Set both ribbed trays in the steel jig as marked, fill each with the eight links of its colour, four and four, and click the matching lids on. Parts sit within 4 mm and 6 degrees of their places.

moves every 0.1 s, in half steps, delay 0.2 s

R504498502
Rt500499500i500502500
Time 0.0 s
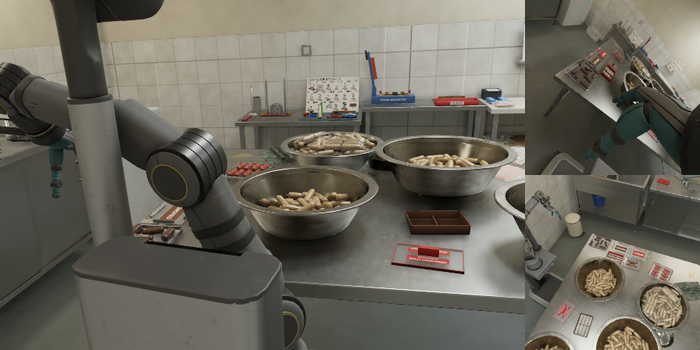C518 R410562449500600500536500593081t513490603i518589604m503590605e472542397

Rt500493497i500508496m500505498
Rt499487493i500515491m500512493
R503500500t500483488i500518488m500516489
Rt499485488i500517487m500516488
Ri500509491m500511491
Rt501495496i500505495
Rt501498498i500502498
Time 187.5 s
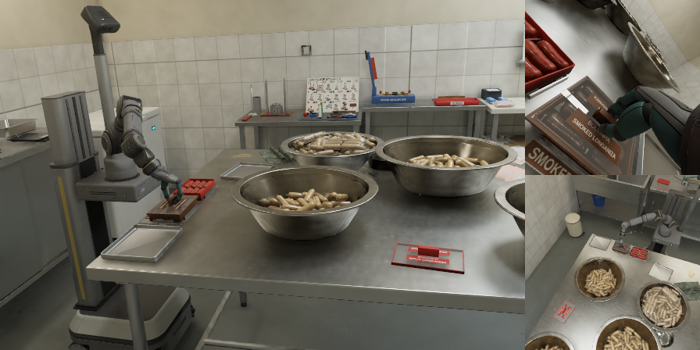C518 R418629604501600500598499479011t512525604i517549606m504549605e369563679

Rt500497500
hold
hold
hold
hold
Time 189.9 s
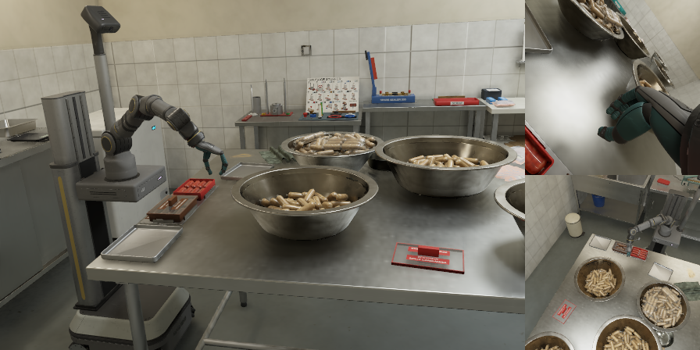C518 R452613624501600499600499491025t512520604i517558606m504558605e380564687

B497487506
B496482507
B495478509
B494474512
B493470514
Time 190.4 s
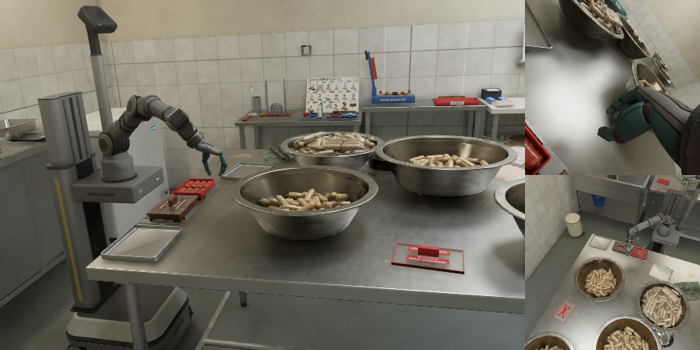C518 R452613622501600499600499493025t512520604i517558606m504558605e378564683

B492466515
B491462517
B490457519
B489454521
B489450522
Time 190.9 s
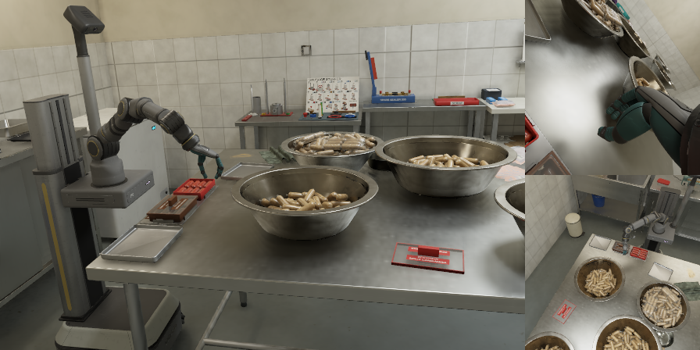C518 R449613613501600499600499498025t512520604i517558606m504558605e372564671

B488447523
B487444525
B487441526
B487438527
B486436528
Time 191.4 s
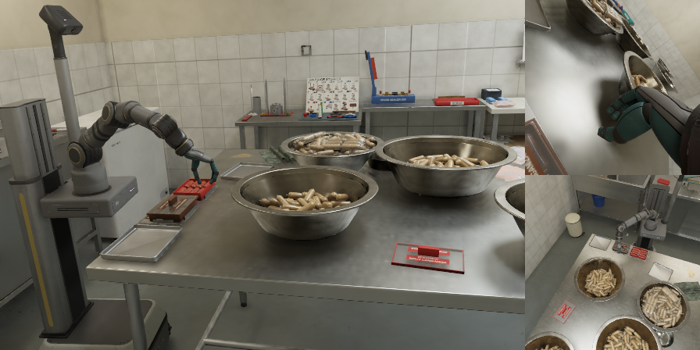C518 R446613599501600499600499506025t512520604i517558606m504558605e365564650

B485434530
B485432531
B485429531
B484428532
B484427533
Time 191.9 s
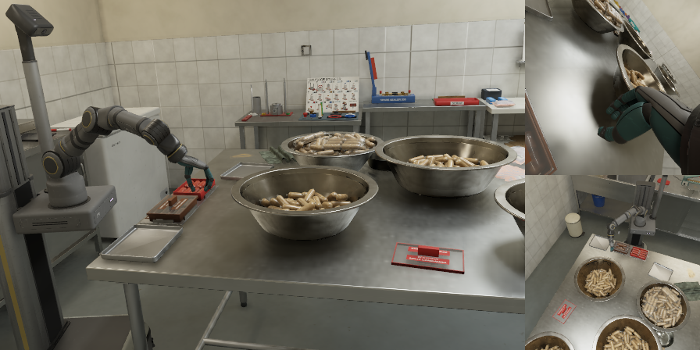C518 R444613581501600499599499517025t512520604i517558606m504558605e357564623

B484426533
B484425533
B484424533
B484424534
B484424534
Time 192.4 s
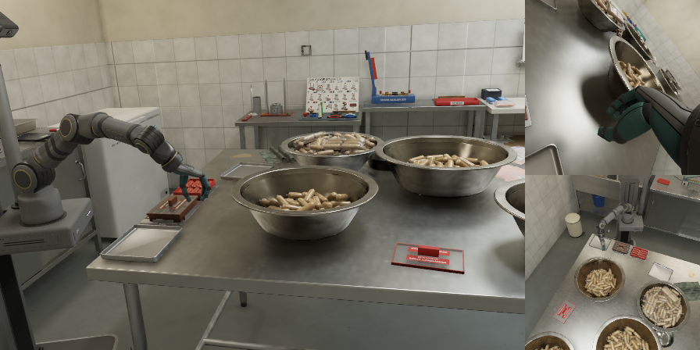C518 R444613560501600499596499528025t512520604i517558606m504558605e353564591

B483425533
B483426533
B484426533
B485427532
B485429531
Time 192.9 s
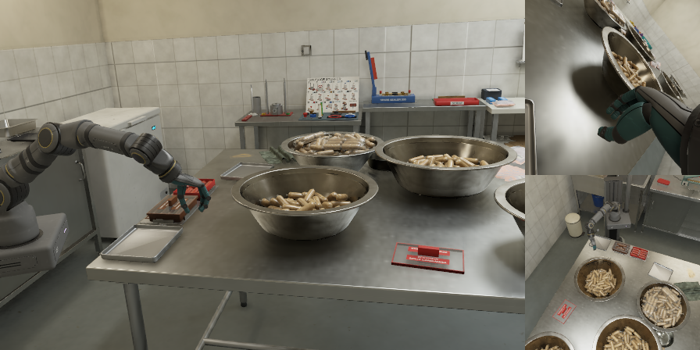C518 R446613538501600500592499540025t512520604i517558606m504558605e352564559

B485431531
B485433530
B485435529
B486437528
B487439527
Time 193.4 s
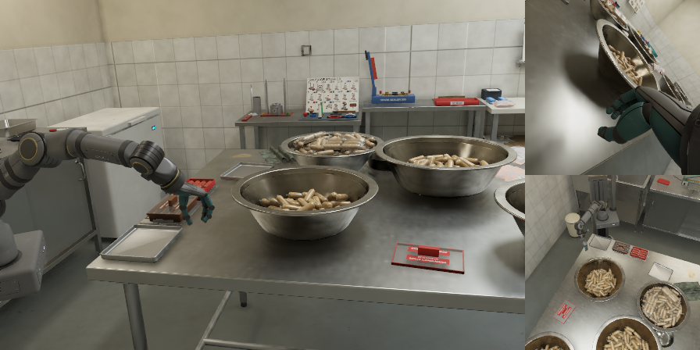C518 R451613519501600500586499550025t512520604i517558606m504558605e355564528

B488442525
B488446524
B488449523
B489452521
B490456520
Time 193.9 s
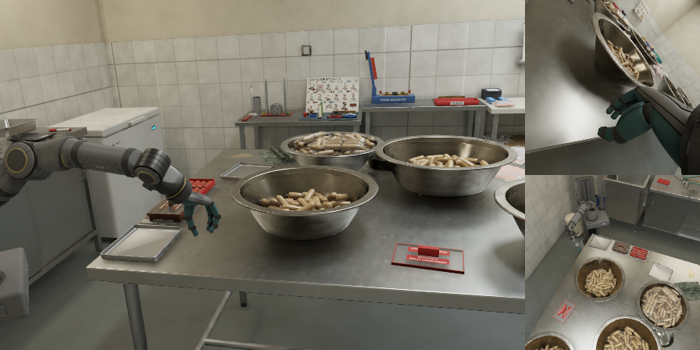C518 R457613503501600500581499559025t512520604i517558606m504558605e361564503

B491460518
B492464516
B492468514
B493472513
B494476511
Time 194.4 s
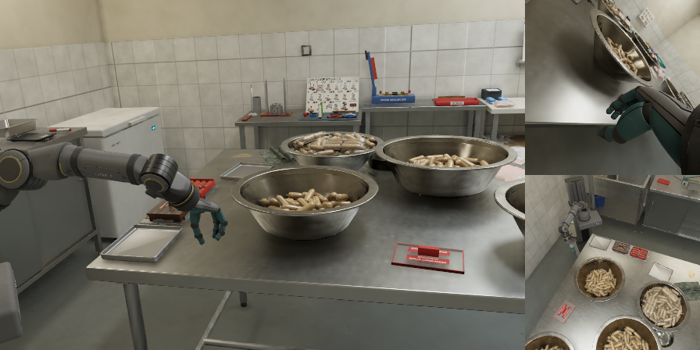C518 R462613492501600500577499564025t512520604i517558606m504558605e366564485

B496481509
B497485506
B498489504
B498494503
B500497502
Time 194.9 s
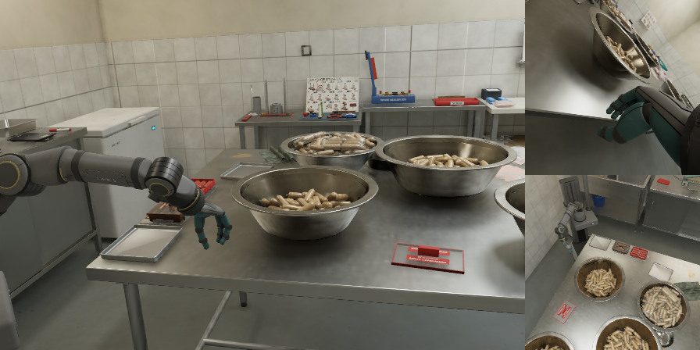C518 R465613486501600500574499567025t512520604i517558606m504558605e369564476

B502496502
B506490504
B509484507
B513478510
B517472513
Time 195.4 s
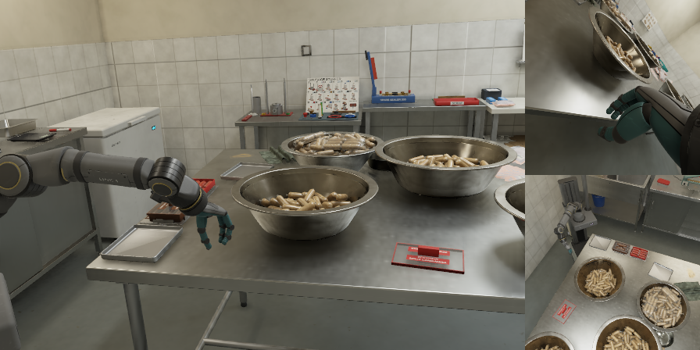C518 R467613486501600500574499568025t512520604i517558606m504558605e372564474

B520466516
B523461518
B526457520
B529453523
B531449525
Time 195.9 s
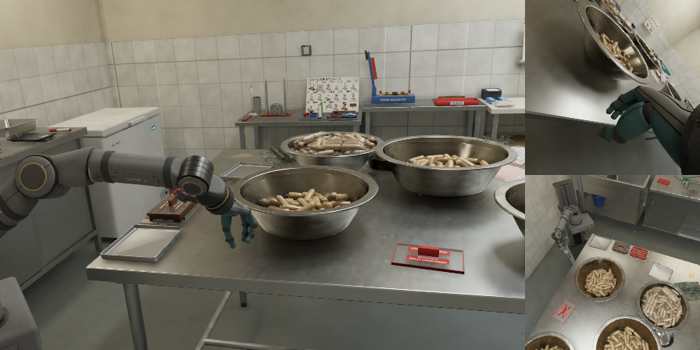C518 R482613486501600500570499571025t512520604i517558606m504558605e387564470

B533445526
B535442527
B536440528
B537439529
B538438530
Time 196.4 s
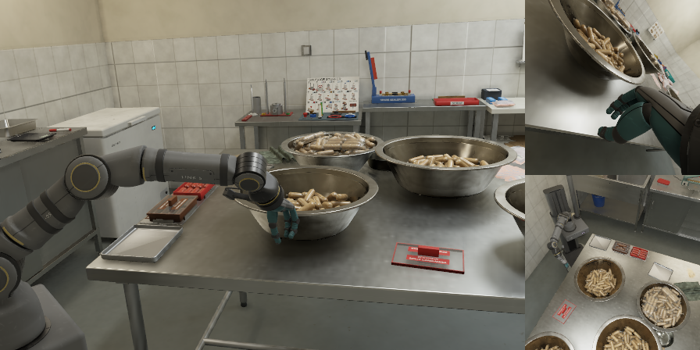C518 R508613489501600500563499578025t512520604i517558606m504558605e415564464

B539437530
B539436530
B539437530
B538438529
B537440528
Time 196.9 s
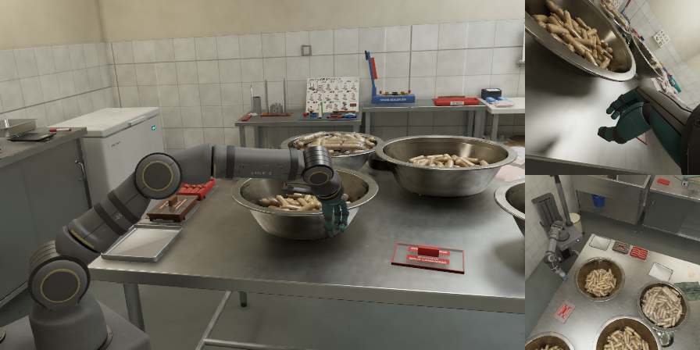C518 R539613496501600500554499584025t512520604i517558606m504558605e450564461

B535442528
B534444527
B532448525
B529452522
B526456520
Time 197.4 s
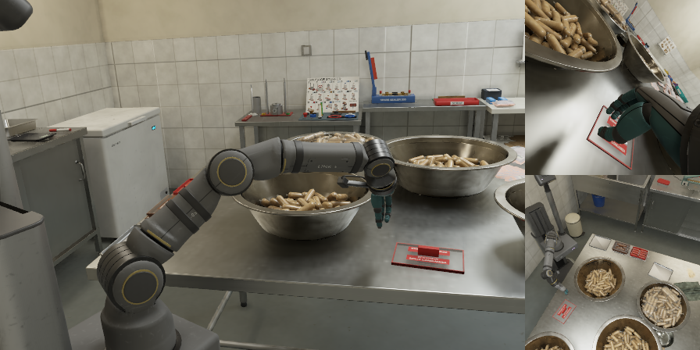C518 R568613505501600500545499589025t512520604i517558606m504558605e482564461

B524460519
B521465517
B517471514
B514476511
B510482508
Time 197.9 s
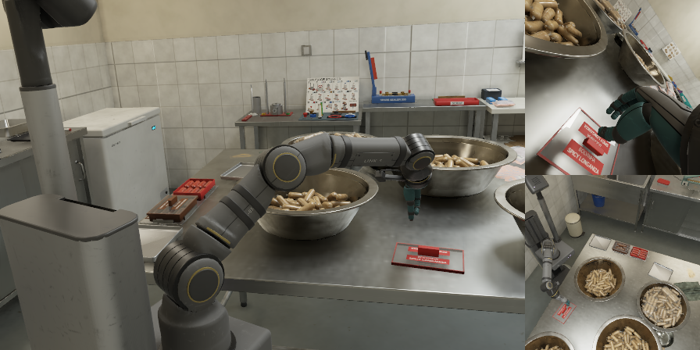C518 R587613513501600500539499592025t512520604i517558606m504558605e506564464

B507488505
B503494503
hold
hold
hold
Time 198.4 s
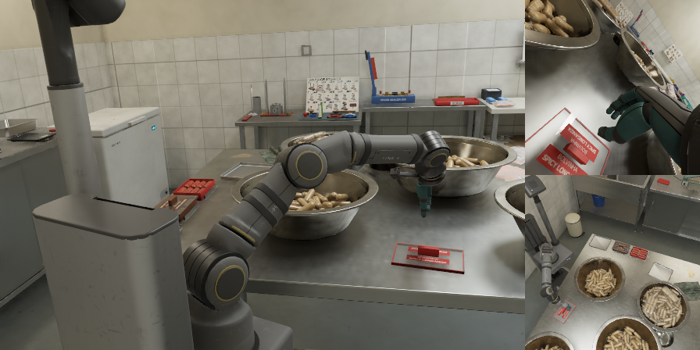C518 R595613517501600500536499593025t512520604i517558606m504558605e515564465

hold
R502516482
R504536463
R505558448500500503500
R505572445
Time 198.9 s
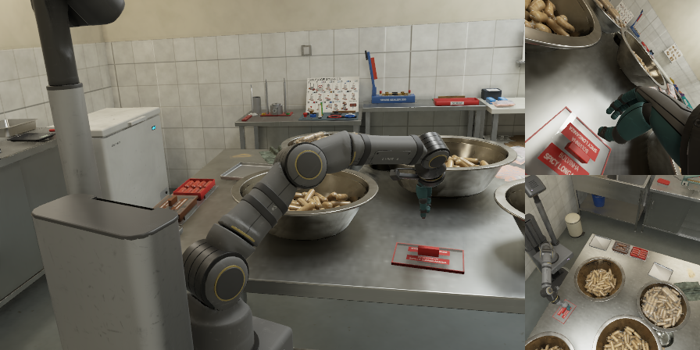C518 R595615516501600500536499593025t512520604i517558606m504558605e514564464

R503568459
R501554477
R500532493
hold
hold
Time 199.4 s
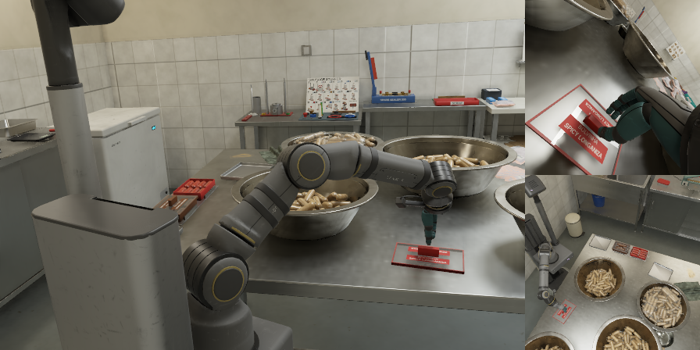C518 R596628507500600500536500593025t512520604i517558606m504558605e516563462

hold
R501516502500502500500
R501532502
R500542503500502500500
R500536500499502498500
R500522500
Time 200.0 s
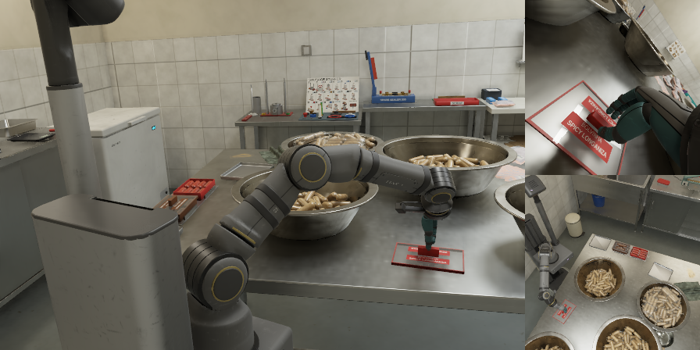C518 R596632507500600500537500593025t512520604i517558606m504558605e516564462

R500510500
hold
Rt500504500i500496500m500497500
Rt500506500i500494500m500495500
Ri500493500m500495500
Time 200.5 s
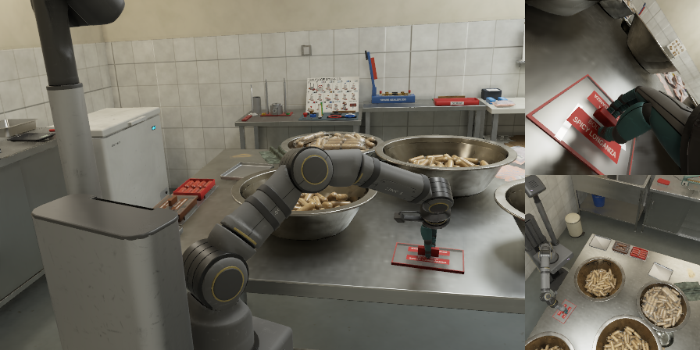C518 R596636507500600500537500593025t512520604i517558606m504558605e517565462

Rt500505500i500493500m500495500
Rt500499500i500493500m500495500
Ri500493499m500495500
Ri500492499m500495500
Ri500493499m500495500
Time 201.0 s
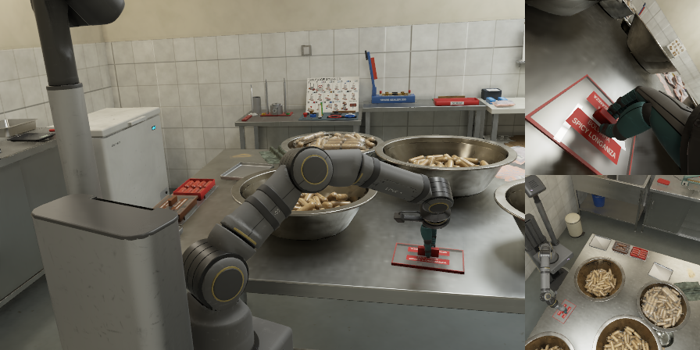C518 R596636507500600500537500593012t512525605i517549606m504551605e517565462

Ri500499500m500495500
Rt500502500i500499500
Rt501508499i500496499m500499499
Rt501513497i500492497m500499498
Rt502516495i499490495m500497497
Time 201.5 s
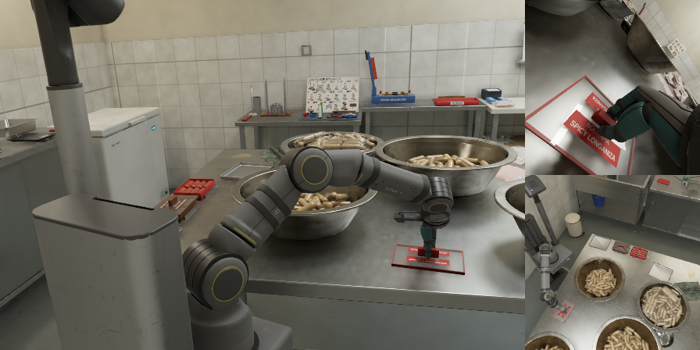C518 R596636507500600500537500593010t512522605i518545606m504545606e517565462

hold
Rt502515496i499489496m500494498
hold
Ri499488496
hold
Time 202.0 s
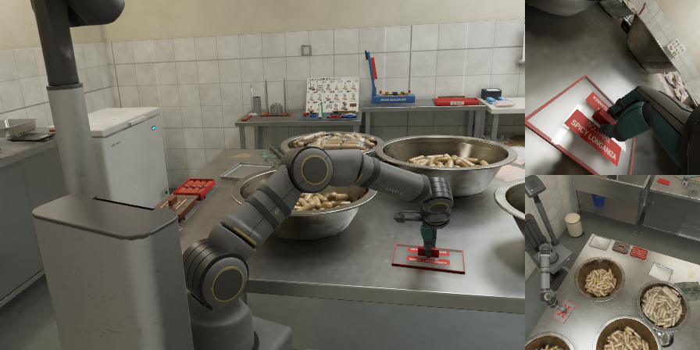C518 R596637507500600500537500593007t512525604i518544606m504545605e517565462

R500496500
R500476500
R498448501
R493410505
R484380509500502500500
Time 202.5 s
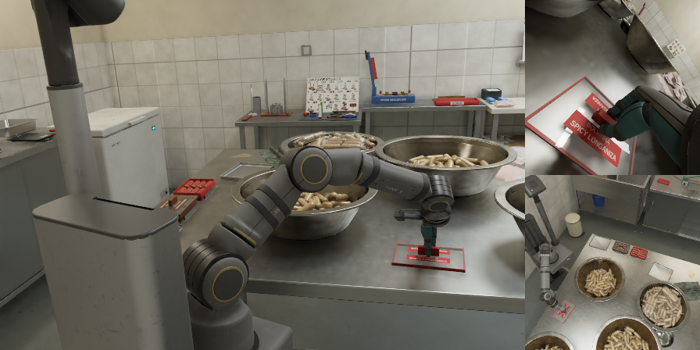C518 R596634507500600500537500593007t512524605i517544606m503545605e517565462

R471362515
R459362521500504500500
R436384535500506500500
R414412548501508502500e423448502
R389448561501508502500e410448500
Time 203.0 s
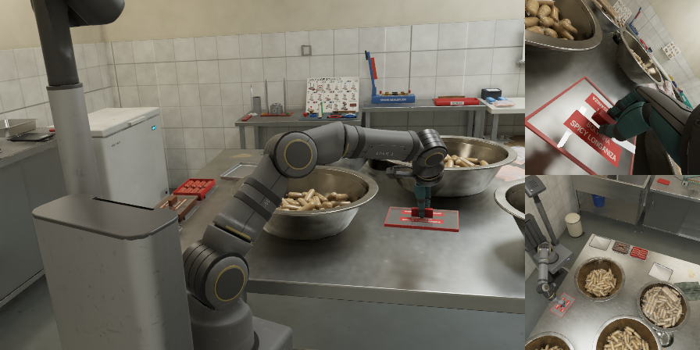C518 R590608510501600500539500592007t512524605i517544606m503545605e510557461

R376474567500510500500
R367492571498510501500
R367496571498510501500
R368496573501512502500
R368496573501512502500
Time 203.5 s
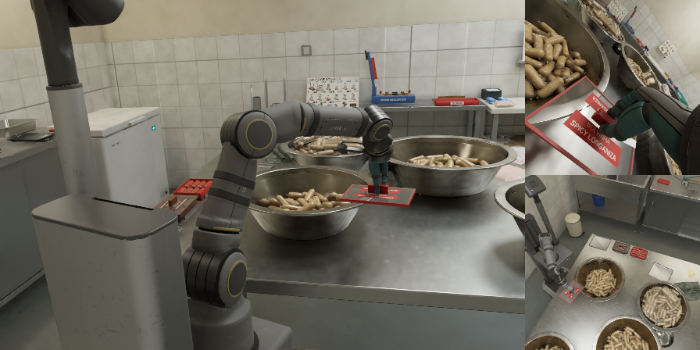C518 R565598524500600500546500589007t512524605i517544606m503545605e491546459

R366496574501510502500
R367496571500510500500
R367496571500510500500
R368496573501512502500
R368496573501512502500t501516495m500496498
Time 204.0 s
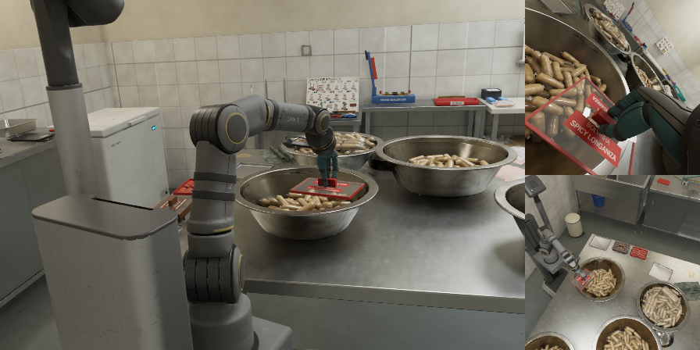C518 R535598540500600500553500585007t512524605i517544606m503545605e478541455

R368496573501512502500
R368496573501512502500
R367498571501512502500
R367498571500512500500e443530552
R371496570500510500500
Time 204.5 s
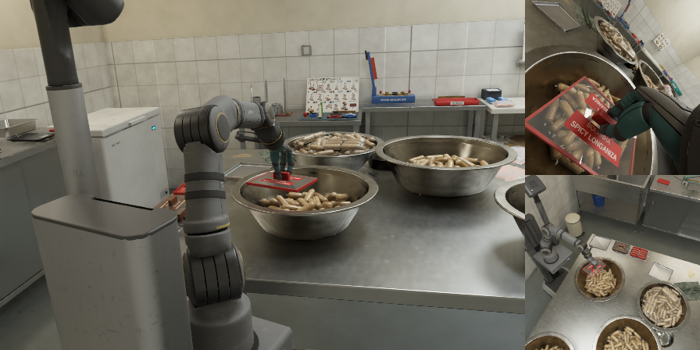C518 R505597557500600500561500580007t512525605i517544606m503545605e469542459

R384496564500510500500
R400498555501508502500
R425498540501506502500
R448498527501504502500
R473498514
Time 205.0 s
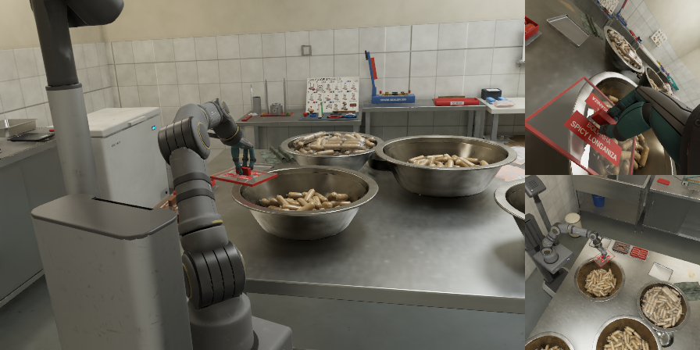C518 R479597571500600500567500575007t512525605i517544606m503545605e458550470

hold
hold
hold
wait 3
R504498499
hold
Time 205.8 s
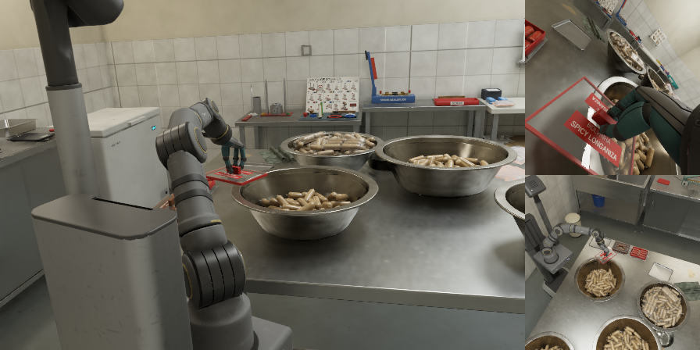C518 R473597574500600500568500574007t512525605i517544606m503545605e456554474

hold
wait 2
B498503498
B495509495
B491516492
B487523488
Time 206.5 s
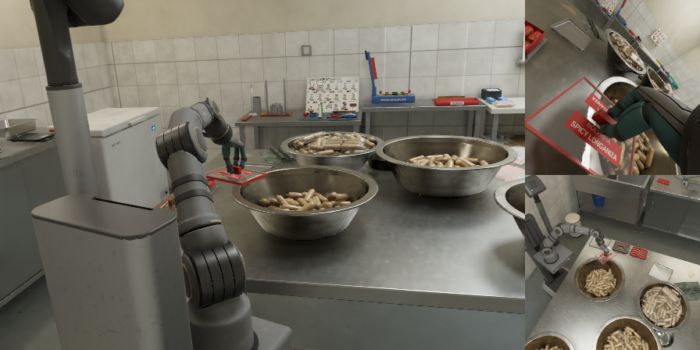C518 R474596574500600500568500574007t512525605i517544606m503545605e456554474

B484529485
B481535481
B477540478
B474545476
B472550474
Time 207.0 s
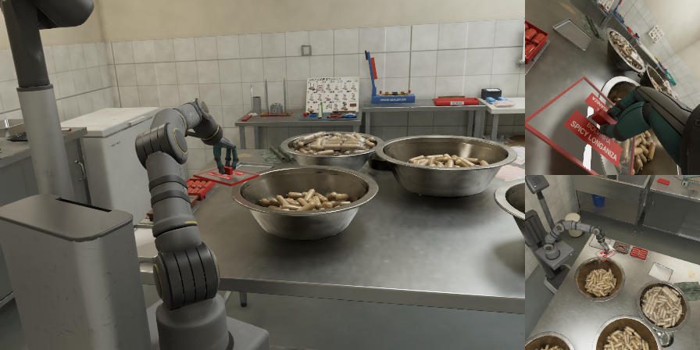C518 R466596574500600500571500570007t512525605i517544606m503545605e443554475

B471554471
B469558469
B467560468
B466563467
B466564466
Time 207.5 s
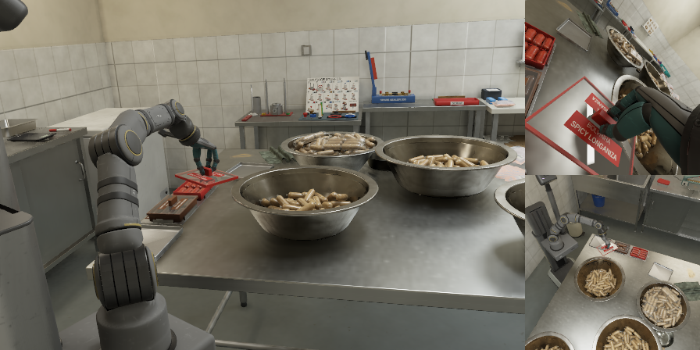C518 R451596574500600500578500563007t512525605i517544606m503545605e418554478

B465565465
B465565465
B465564466
B466562467
B467560468
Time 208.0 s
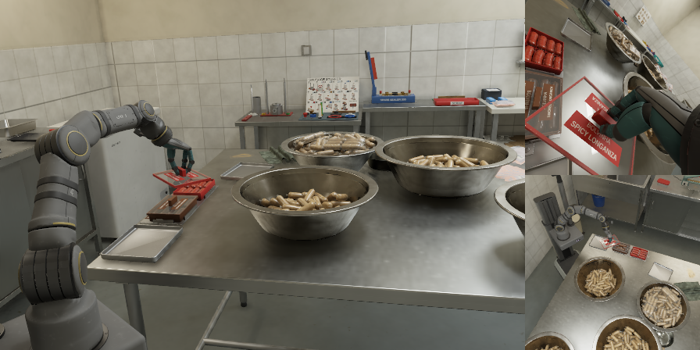C518 R431596576500600500585500553007t512525605i517544606m503545605e387554485

B469558469
B471554471
B473550474
B475545476
B477540479
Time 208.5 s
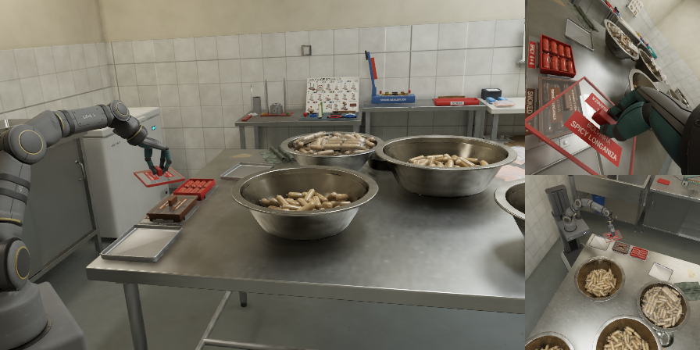C518 R414596581500600500591500542007t512525605i517544606m503545605e360554496

B481534481
B484528485
B488522488
B491516492
B495509495
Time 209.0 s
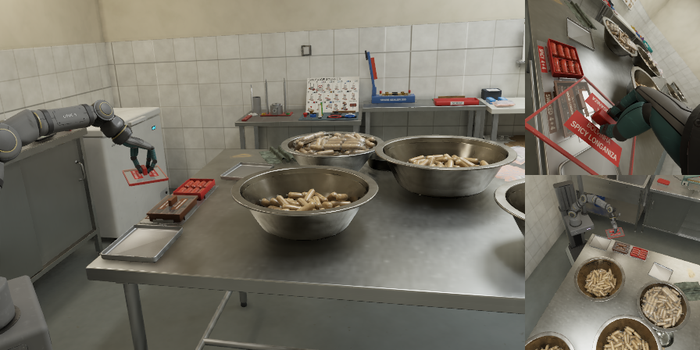C518 R403596585500600500594500535007t512525605i517544606m503545605e342553504

B498504497
B500506496
B501514492
B501523487
B502531482
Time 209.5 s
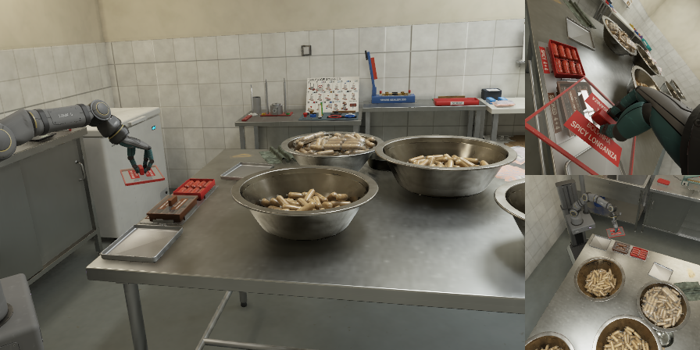C518 R401596586500600501594500533007t512525605i517544606m503545605e338553506

B502538477
B503545472
B504552469
Rm501497498 B504558466
B505562462
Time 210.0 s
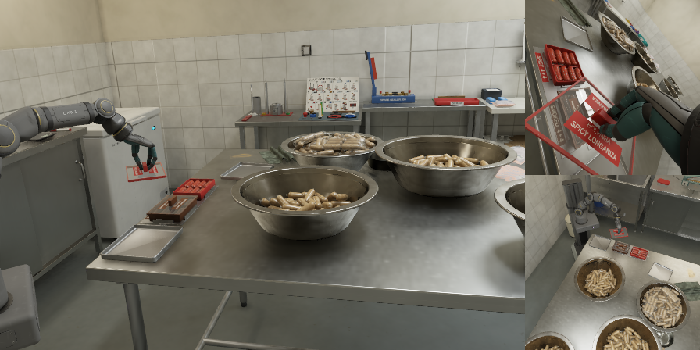C518 R402596595500600501596500526007t512525605i517544606m503545605e334554520

B505566460
B506569458
B506572457
B506572456
B506572457
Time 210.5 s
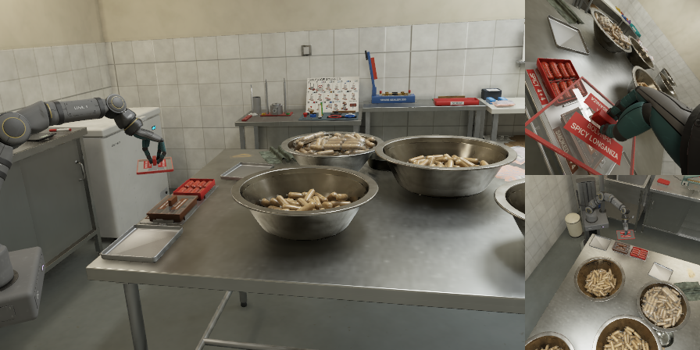C518 R406596613500600501599500513007t511525605i517544606m504546605e328554548

B506571457
B505569458
B505566460
B505562463
B505557465
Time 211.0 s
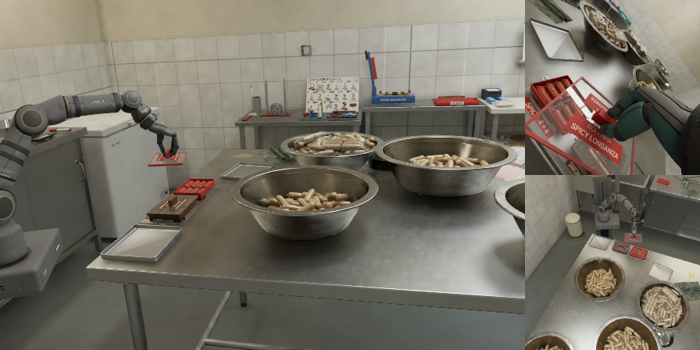C518 R414596632500600500600500497007t511525605i517544606m504546605e327554580

B504552469
B503545473
B502538477
B502530481
Rt503515495i500488495m500496499 B501523486
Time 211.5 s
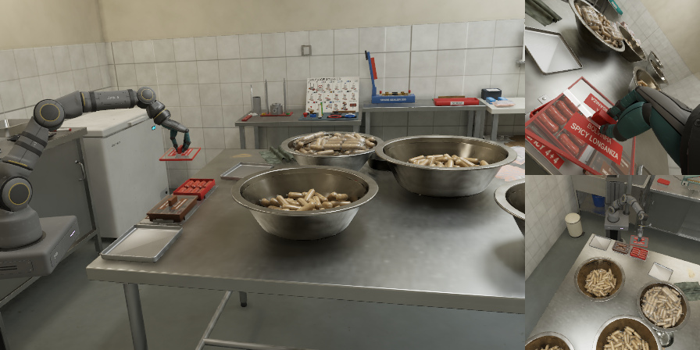C518 R422596646500600500599500485007t511525605i517544606m504546605e329553605

B500514492
B500506497
hold
Rt504516495m500495497
hold
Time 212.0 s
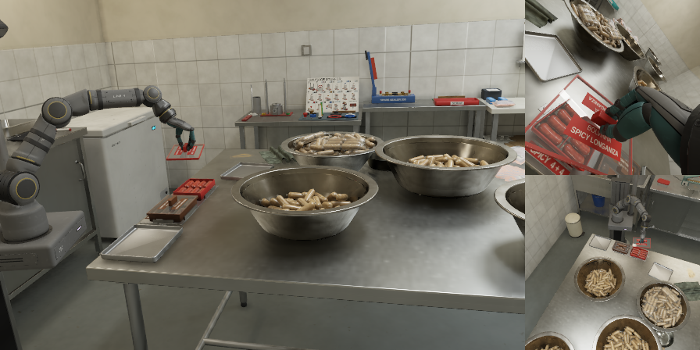C518 R425596650500600500598500480007t511524604i520542606m504546606e330553613

hold
R503518498
R506542498500502500500
R510572500t505517495i496489495
R511592502500504500500
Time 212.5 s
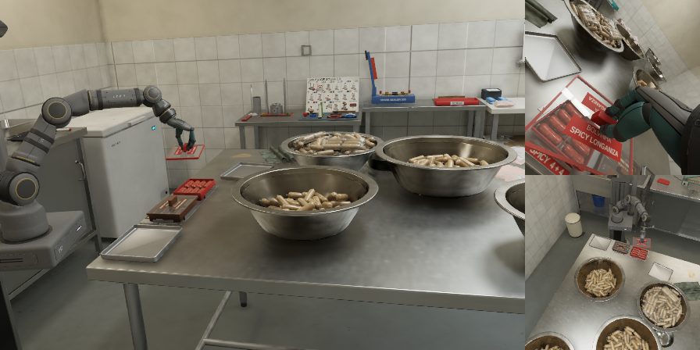C518 R425597650500600500598500480007t512524604i521542605m504546606e330554613

R511596502500504500500
R508590501
R504568499
R502548499
R500524497
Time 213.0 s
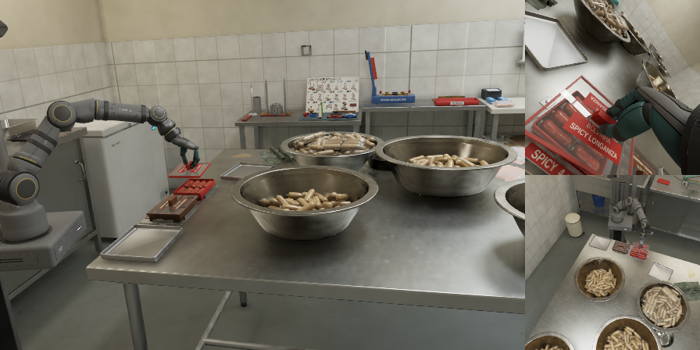C518 R427616651500600500598500478007t513524605i519543606m504545605e332558617

R500510497
hold
hold
hold
R508506494500510500500
